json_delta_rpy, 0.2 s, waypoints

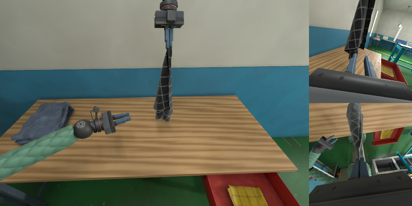R 715 -57 1431, -47 -3 -88, 12 -99 -3, 2. L 613 141 1110, 40 -92 -3, -92 -40 0, 22. Base. Head 0 40. Camera 148 4 1604, 76 0 -65, 0 -100 0

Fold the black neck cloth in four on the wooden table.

{"right": {"position": {"x": 0.0, "y": -2.0, "z": -2.0}, "rotation": {"roll": -1.3, "pitch": 5.1, "yaw": -21.7}, "grip": 0.00}, "left": {"position": {"x": 0.1, "y": 0.3, "z": -0.2}}, "base": {"forward": 0.0, "left": 0.1, "turn_left": 0.1}, "head": {"pan": 0.0, "tilt": 0.4}}
